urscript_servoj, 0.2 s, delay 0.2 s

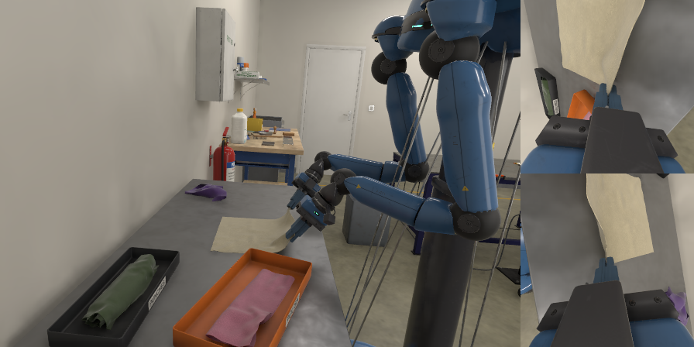R joints 18 -27 121 42 -73 -123, 373 -161 63, 52 50 -69, 80 1 60, 2. L joints -38 -24 122 -24 -69 -48, 377 87 55, 60 0 -80, -80 -1 -60, 6. Torso joints 756. Base. Camera 418 998 469, 7 -97 -24, -100 -8 5
servoj([0.3111, -0.4732, 2.1202, 0.7251, -1.2807, -2.1488]) # right
rq_move(251) # right
servoj([-0.6702, -0.4146, 2.1320, -0.4122, -1.2116, -0.8463]) # left
rq_move(240) # left
set_torso([0.756])
set_base([0.000, 0.000, 0.0000])

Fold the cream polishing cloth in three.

servoj([0.2385, -0.3255, 2.1229, 0.6239, -1.4929, -1.9448]) # right
rq_move(254) # right
servoj([-0.5721, -0.2988, 2.1588, -0.2808, -1.4482, -0.9736]) # left
rq_move(255) # left
set_base([0.000, 0.000, 0.0002])
